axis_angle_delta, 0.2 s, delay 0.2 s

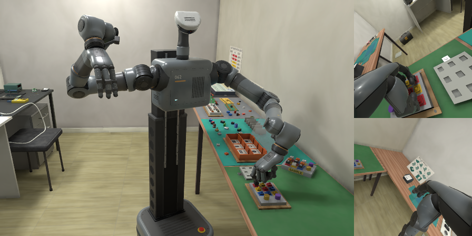R 354 -458 434, 0 0 -100, 100 0 0, 96, tips 17 -13 122, 29 106 123, 6 107 125, -18 107 121. L 575 110 45, 7 17 -98, 19 96 18, 9, tips 17 -28 108, 25 -64 109, 6 -44 74, -13 -40 66. Base. Camera 1217 -658 644, -83 45 -34, 47 88 2

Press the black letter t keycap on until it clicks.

right position: 0.0 0.0 0.0
left position: 0.0 0.0 -2.2; rotation: 0.65 -0.74 0.17 0.7; gripper: 0.9; thumb: 0.0 0.0 0.0; index: 0.0 -0.1 0.0; middle: 0.0 0.0 0.0; ring: 0.0 0.0 0.0
base: 0.0 0.0 0.0
